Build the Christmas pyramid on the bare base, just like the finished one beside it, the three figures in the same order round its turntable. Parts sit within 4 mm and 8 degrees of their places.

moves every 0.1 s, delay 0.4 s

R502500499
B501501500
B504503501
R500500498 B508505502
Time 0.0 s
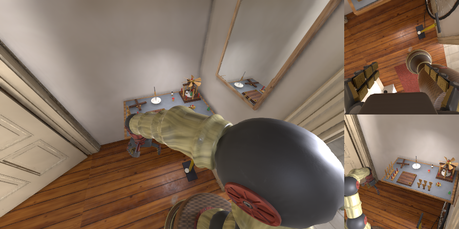C547 R463659322500600499600500499132e528533255

B512508502
B517511503
B521514504
B524516505
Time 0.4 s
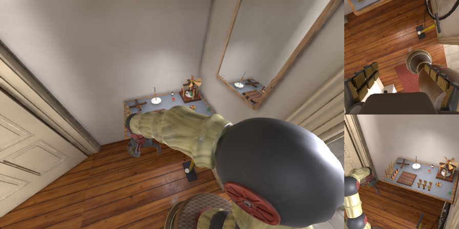C546 R463659322500600499600500498132e528533256

B527518505
B530520506
B534522506
B536524507
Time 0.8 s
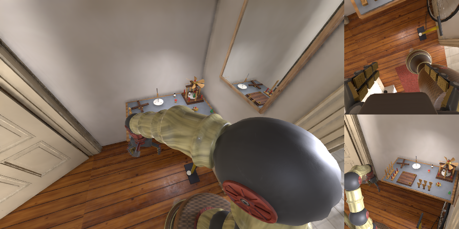C547 R463659322500600499600500498132e528533255

B539526508
B541527508
B542528508
B543529508
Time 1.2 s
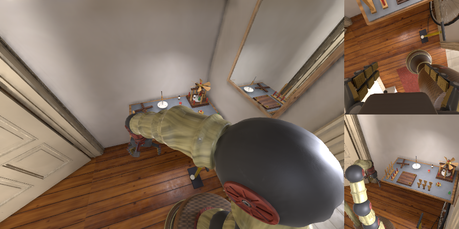C547 R463659322500600499600500498132e527533256

B544529508
B545530509
B545530509
B545530509
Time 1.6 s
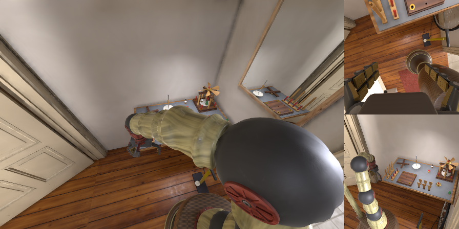C547 R463659322501600499600499498132e529533253

B544529508
B542528508
B541527508
B540527508
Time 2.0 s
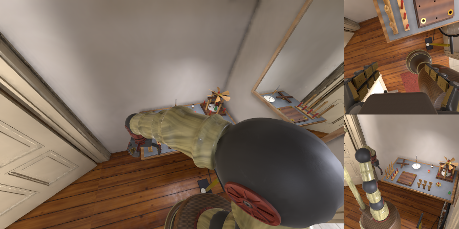C546 R463659323501600500600499498132e528533257

B538525507
B535523506
B532521506
B529520506
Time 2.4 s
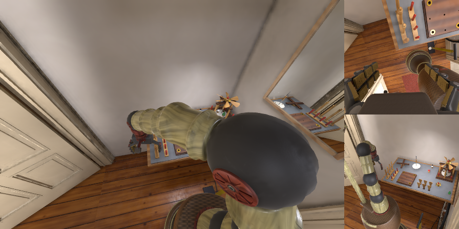C546 R463660329501600499600499498132e526534266

B525517505
B522515504
B519512504
B515510503
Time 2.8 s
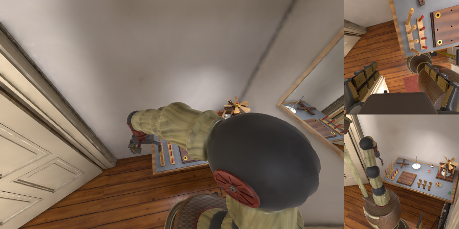C546 R463659328501600499600499498132e526534265

B510507502
B506504501
R501498498
hold
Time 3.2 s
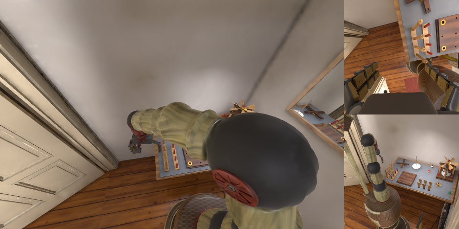C546 R463660328501600499600499498132e527534265

hold
hold
R502499500500500500460
R510499501500500500460
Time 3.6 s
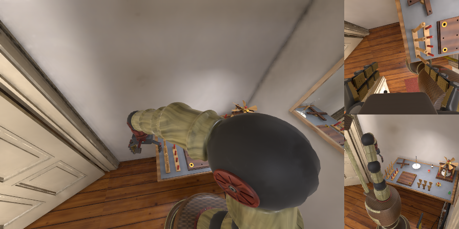C546 R463659328501600499600499498132e526534265

R521500501500500500460
R535501503501501500500
R546501504502502500460
R553502506502502500460
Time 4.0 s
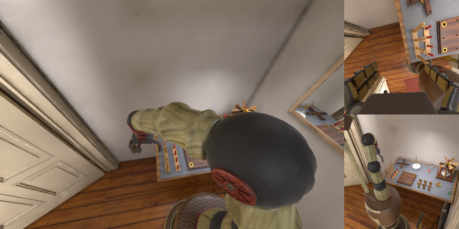C546 R464660329501600499600499498132e526534266

R556503506502502499460
R556503507502502498460
R556503507502503498460
R557503507502503499460
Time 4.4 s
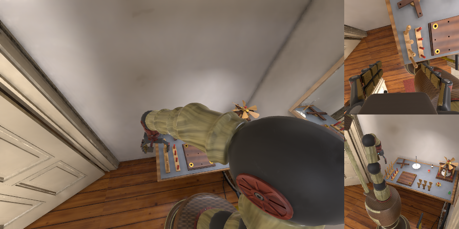C546 R482661331500600501600500496107e535532261

R558503507502503498460
R558503507503503498500
R557503507503502498500
R557503506502502498500
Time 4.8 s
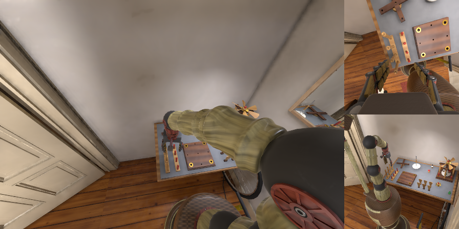C546 R503663335500600503600500493075e540531258

R557503507502503498500
R557503507502503498500
R557503507502503498500
R558503507502503498500
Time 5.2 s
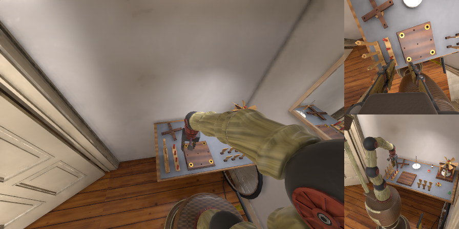C546 R527665338501600506599500489039e545531254

R558503507503503498500
R558503507503502498500
R557503507502502498500
R557502507502503498500
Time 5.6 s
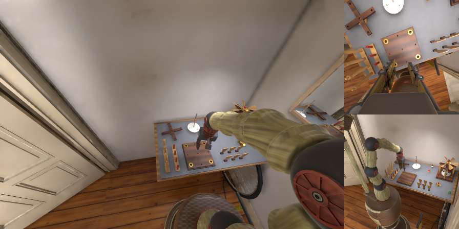C546 R554667342501600508599500484039e548531255

R558503507502503498500
R558503507502503498500
R557503507502503498500
R557503507502503497500
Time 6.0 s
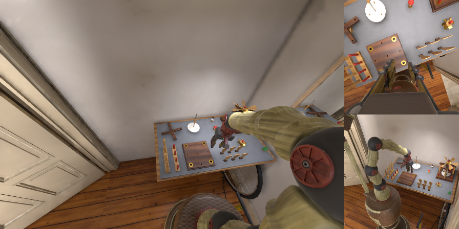C546 R574668345502599511598500482039e551532259

R557503507502503498500
R557503507502503498500
R557503507502503498500
R556503507502503498500
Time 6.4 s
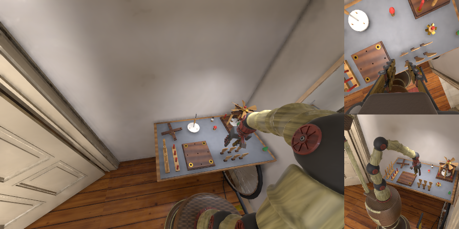C546 R598670348503599514597500477039e558534266

R556503507502503498500
R556502508502502498500
R556502508502502498500
R555502508502503498500
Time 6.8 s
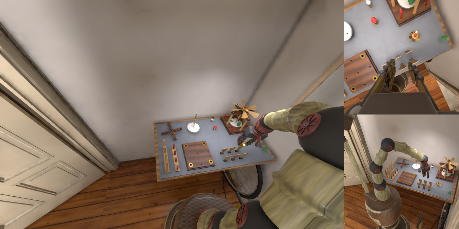C546 R623672351505599516596500473039e569538273

R555503507502503499500
R555503507503503499500
R555503507503503498500
R553502507502502498500
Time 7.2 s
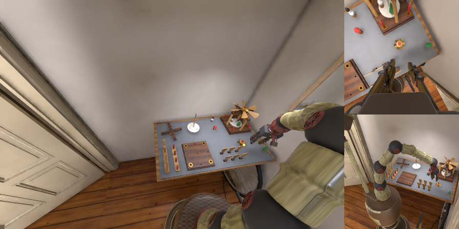C546 R649674355506598519595500469039e585545281

R549501507502502498500
R541501506
R532500504501501499500
R522500503
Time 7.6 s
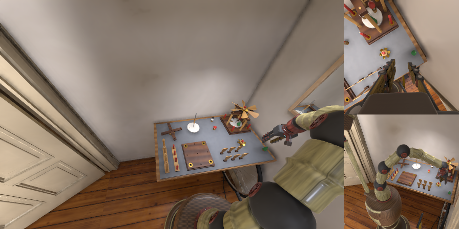C546 R670676358507597521594500466039e595552285

R514499502
hold
hold
R499498499
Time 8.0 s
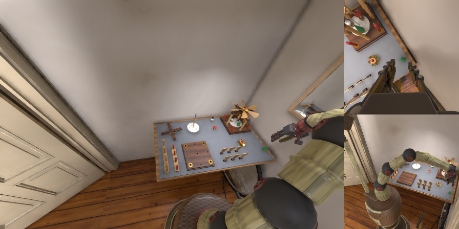C546 R688678360508597522593501464039e607561288

hold
R499499499
R499504499e503506503
R499510499e503513503
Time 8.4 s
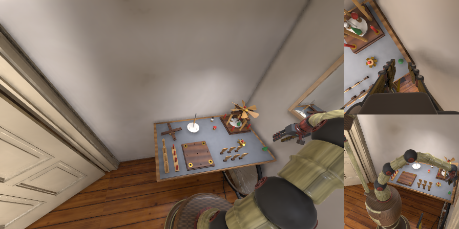C546 R689678361509597522593500464039e608562289

R498518499e503520503
R498520499e503522503
R499516499e502520502
R499513499e502519502
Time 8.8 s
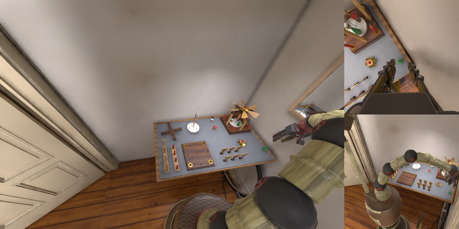C546 R690679361509597523593500464039e608562289

R499513498e502519502
R499514499e502519502
R499513499e503519503
R499513499e502518503
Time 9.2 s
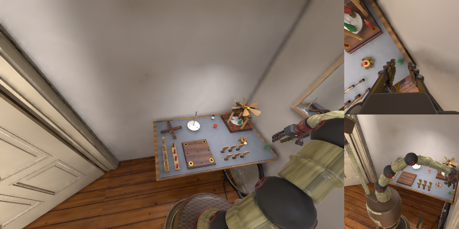C546 R689680361509597523593500464039e609562289

R499511499e502517502
R499510499e501517502
R499505499e500515501
Re500509502
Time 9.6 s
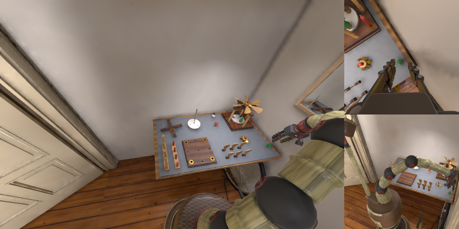C546 R689680361509597522593500464039e609562289

hold
R499497499
hold
hold
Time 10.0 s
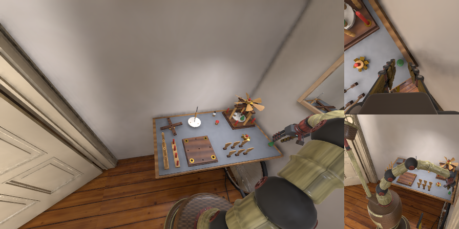C546 R690679361509597523593500464039e608562289

R497504500
R494511502
R494518502
R497521501500501499500
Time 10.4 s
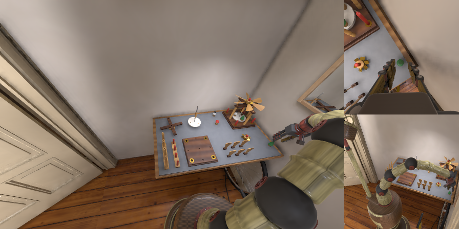C546 R690678361509597523593500464039e608562289

R499522499
R499521499
R499516499
R499511499
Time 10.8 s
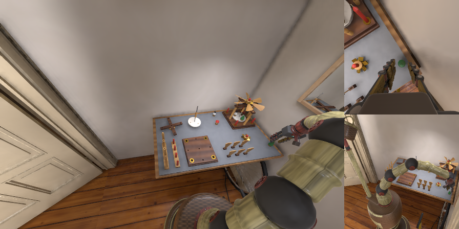C546 R688684362509597522593500464039e609564290

R499504499
hold
hold
hold
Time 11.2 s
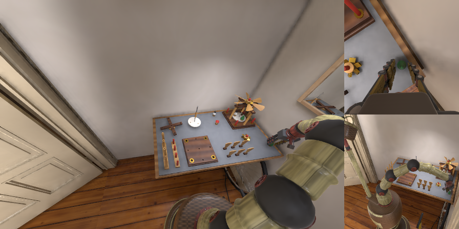C546 R688694362509597522593499463039e611568292

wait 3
R498497498
hold
hold
R499498499
hold
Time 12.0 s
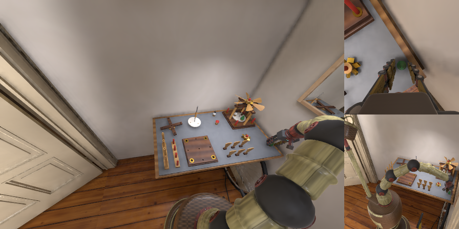C546 R688694362509597522593499463039e612568293

R499498499500500500461
hold
hold
hold
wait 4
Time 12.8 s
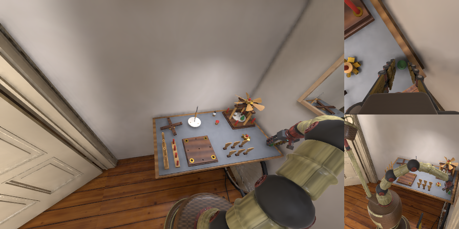C546 R688694362509597522593499463039e611568293

hold
hold
hold
hold
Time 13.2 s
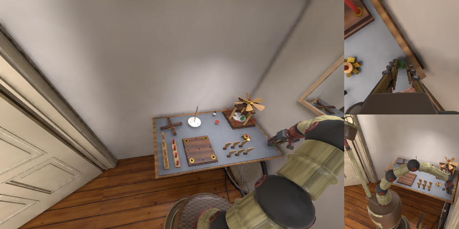C546 R688694362509597522593499463024e611568293

R499495499
R499489499
R496483500
R489478501
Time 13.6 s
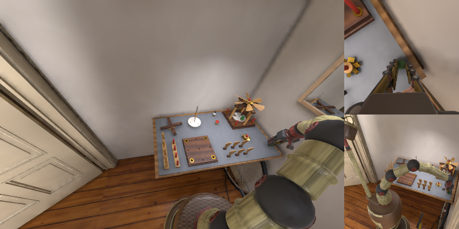C546 R688694362509597522593499463023e611568293

R479476504500501500500
R465479508500503500500
R454484511500504500500
R449488512500504501500
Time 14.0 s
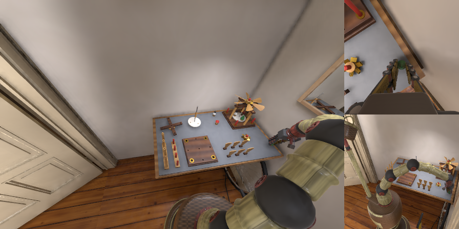C546 R687691362510597522593499463023e610566292

R448489513500504501500
R447490512500504501500
R446491513500504501500
R446492513500504501500
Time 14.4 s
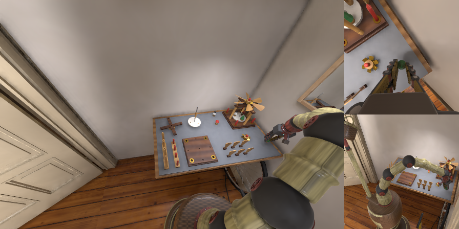C546 R674683365511597522592499460023e600558291

R447492513500504501500
R447493514501504501500
R446494514501504501500
R446494514500504501500
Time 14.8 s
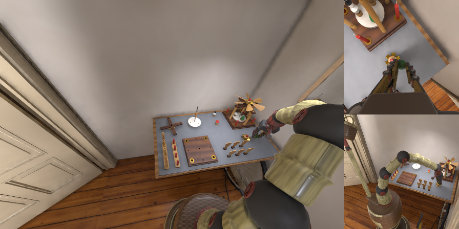C546 R652679371512597521589499454023e587551290

R446494514500504501500
R447494514500504501500
R447494514500504501500
R446494514500504501500
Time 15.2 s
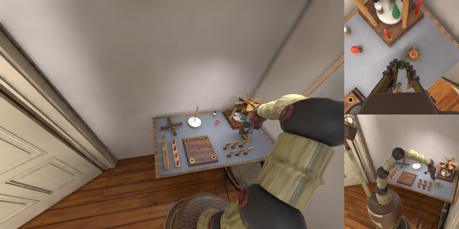C546 R629677377513597521586499449023e576547290

R446494514500504501500
R447494514501504501500
R447494514501504501500
R447494514500504501500
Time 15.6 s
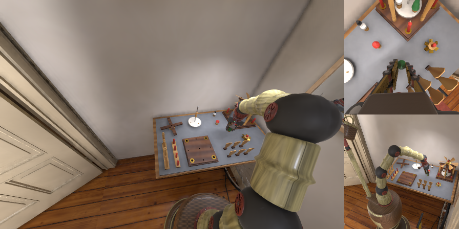C546 R604675384515597519582499442023e563544291

R447495514500504501500
R448495514500504501500
R448494515501504501500
R449494516500504501500
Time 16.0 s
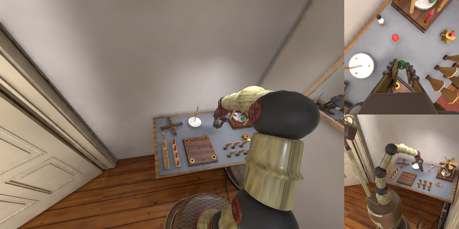C546 R584673389516597519578499438023e557544292

R451496517500504501500
R458497520500505501500
R467498522501506501500
R479501524501506501500
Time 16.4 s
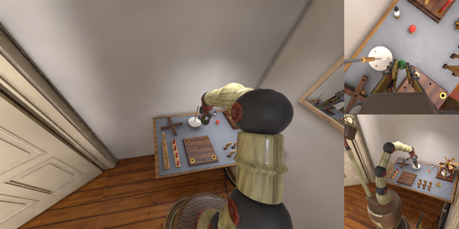C546 R558671397517597518574499432023e546546297

R488505524500506500500
R496512519500505500500
R500516512501503500500
R501515504
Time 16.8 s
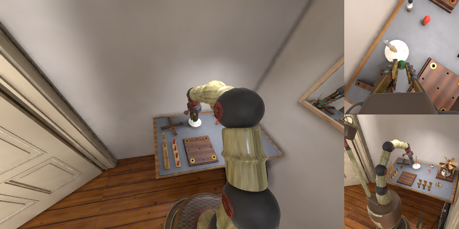C546 R543670405518597516569499427023e541549303

R501509500
R501504498
hold
hold
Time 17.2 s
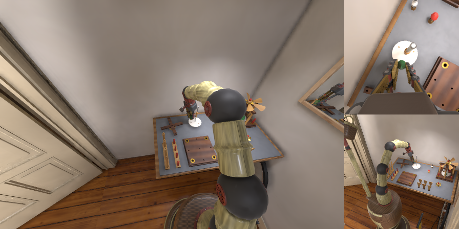C546 R539676413520597515563499422023e538557312

hold
R501498499
hold
R502498499
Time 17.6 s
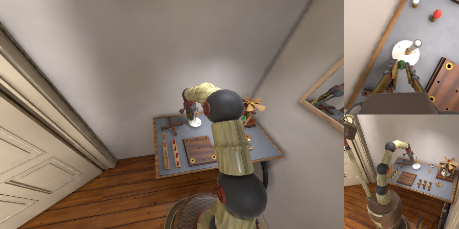C546 R539679413520597515563499422023e538557313

hold
R502498499
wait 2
R502505497
R502511496
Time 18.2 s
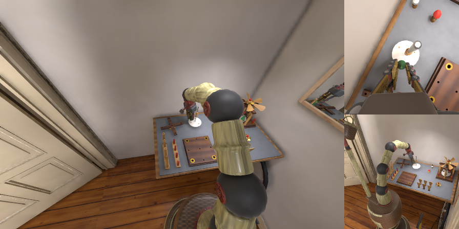C546 R539679413520597515563499422023e538557313

R502513496
R501509498
R501505499
R501502499
R501500499
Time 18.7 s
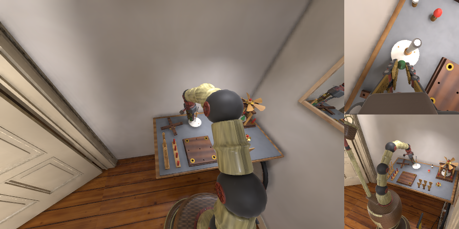C546 R540681413520597515563499422023e538558313

R502500499
R502500499
R501501499
R500502499
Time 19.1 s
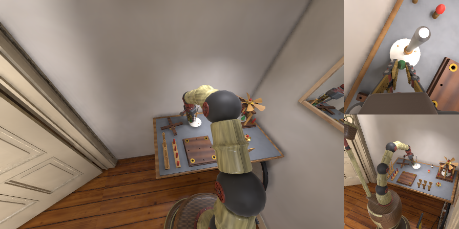C546 R540685413520597515563499422023e538559314

R500503498
R501502498
R501502499
R501500499500501501500
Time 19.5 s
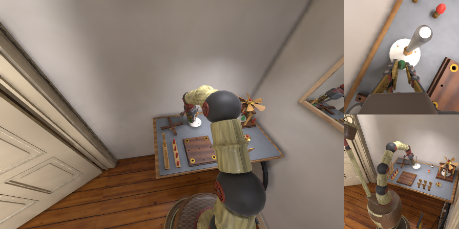C546 R540686413520597515563499422023e538560315

hold
R501499499
hold
R501499499500500500514
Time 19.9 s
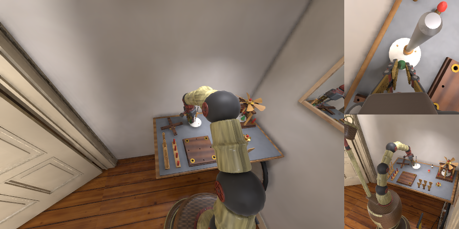C546 R540687413520597515563499422023e538560315

hold
hold
hold
hold
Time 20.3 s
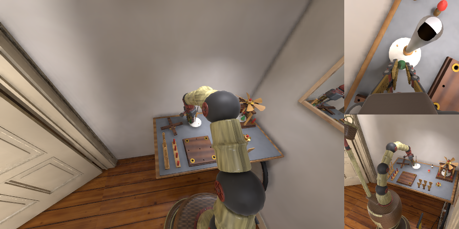C546 R540687413519597515562500422023e538561316

hold
R501497499
R501489499
R500481498
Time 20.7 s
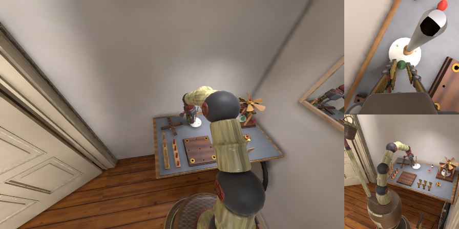C546 R540688413519597515562499422033e538561315

R500474495
R501473491
R504477483500501500500
R509483474500503501500
